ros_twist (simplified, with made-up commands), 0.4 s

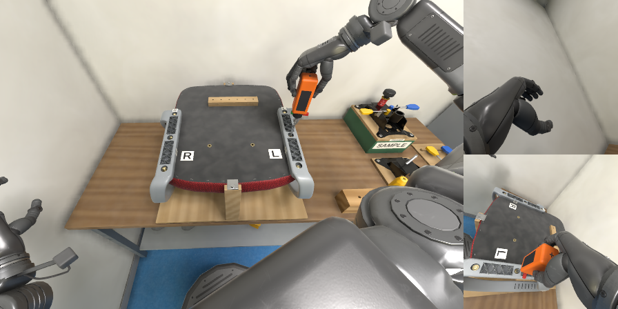R 358 -437 434, -3 3 -100, 77 64 -1, 36, tips 11 21 123, 24 70 125, 7 73 125, -10 43 56, -22 41 51. L 445 277 353, 95 -8 -29, -30 -23 -93, 60, tips 15 -9 124, 21 -84 125, 4 -84 125, -13 -85 121, -28 -87 109. Base. Head -29 50. Camera 58 -38 710, 56 -31 -77, -49 -87 0

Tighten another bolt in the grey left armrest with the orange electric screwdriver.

right_twist: {linear: {x: 0.002, y: 0.000, z: 0.013}, angular: {x: 0.00, y: -0.01, z: 0.01}}
right_gripper: {position: 0.021}
right_thumb: {thumb_x: 0.013, thumb_y: 0.003, thumb_z: 0.001}
right_index: {index_x: 0.000, index_y: 0.000, index_z: 0.000}
right_middle: {middle_x: 0.001, middle_y: -0.005, middle_z: -0.003}
right_ring: {ring_x: 0.000, ring_y: 0.000, ring_z: 0.000}
right_little: {little_x: 0.000, little_y: 0.000, little_z: 0.000}
left_twist: {linear: {x: 0.001, y: -0.001, z: 0.000}, angular: {x: 0.00, y: 0.00, z: 0.00}}
left_gripper: {position: 0.060}
left_thumb: {thumb_x: 0.000, thumb_y: 0.000, thumb_z: 0.000}
left_index: {index_x: 0.000, index_y: 0.000, index_z: 0.000}
left_middle: {middle_x: 0.000, middle_y: 0.000, middle_z: 0.000}
left_ring: {ring_x: 0.000, ring_y: 0.000, ring_z: 0.000}
left_little: {little_x: 0.000, little_y: 0.000, little_z: 0.000}
cmd_vel: {linear: {x: 0.000, y: 0.000}, angular: {z: 0.000}}
head: {pan: 0.00, tilt: 0.00}
